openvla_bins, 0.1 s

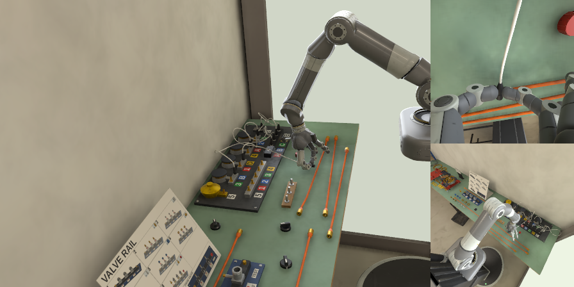R 421 95 1887, 36 87 34, 57 -49 66, 5, tips 0 -19 158, 30 115 165, 0 10 160, -30 115 165. Base. Camera 1019, -12 -88 -46

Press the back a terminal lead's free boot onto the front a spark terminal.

125 115 124 132 127 130 0 128 127 128 128 127 128 128 129 129 128 126 129 128 128 128
